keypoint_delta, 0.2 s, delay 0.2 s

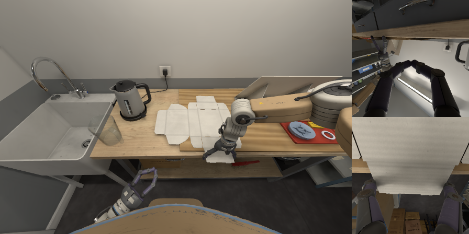R 221 589 244, 0 100 -10, 100 0 -1, 126, tips 0 -76 144, 0 74 145. L -97 547 164, 63 0 78, -78 0 63, 0, tips 0 9 146, 0 -5 146. Base. Head 0 48. Camera 594, 0 75 67, 100 0 0

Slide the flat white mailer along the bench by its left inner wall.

R491499478510501514496500516t500534508i500449507 L503509503496501504503501499t500497499i500504499 B500500500 E501499
